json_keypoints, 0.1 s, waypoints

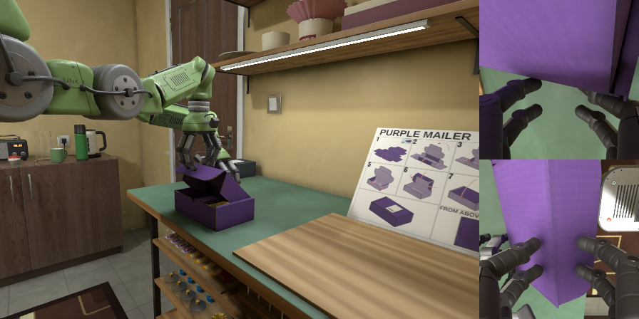R 521 15 997, 0 0 -100, -100 -1 0, 40, tips 18 -28 146, 18 28 147, -18 28 146, -18 -28 147. L 647 49 891, 0 -49 -87, 0 87 -49, 39, tips 18 27 147, 18 -28 146, -18 -28 147, -18 28 147. Base. Camera 115 -653 1136, 63 76 -16, 77 -64 1
{"right": {"points": [520.4, 14.8, 1117.2, 550.5, 15.4, 997.3, 490.8, 14.9, 997.1], "thumb": [18.4, -27.7, 146.2], "index": [18.4, 28.0, 146.6], "middle": [-18.4, 27.6, 146.1], "ring": [-18.4, -28.2, 147.0]}, "left": {"points": [646.4, 108.1, 995.6, 646.9, 74.6, 876.7, 647.0, 23.2, 905.9], "thumb": [18.5, 27.5, 146.5], "index": [18.4, -27.7, 146.4], "middle": [-18.4, -28.1, 146.8], "ring": [-18.4, 28.1, 146.9]}, "base": [0.0, 0.0, 0.000]}

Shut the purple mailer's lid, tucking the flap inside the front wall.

{"right": {"points": [510.6, 15.0, 1098.0, 552.5, 15.1, 981.6, 492.8, 14.5, 975.6], "thumb": [18.4, -28.5, 145.9], "index": [18.4, 28.0, 145.9], "middle": [-18.4, 27.7, 146.0], "ring": [-18.4, -28.1, 147.0]}, "left": {"points": [645.5, 107.8, 996.0, 645.9, 74.3, 877.0, 646.0, 22.8, 906.3], "thumb": [18.5, 27.9, 146.6], "index": [18.4, -27.8, 146.4], "middle": [-18.4, -28.4, 146.9], "ring": [-18.4, 28.3, 147.0]}, "base": [0.4, -0.5, 0.000]}
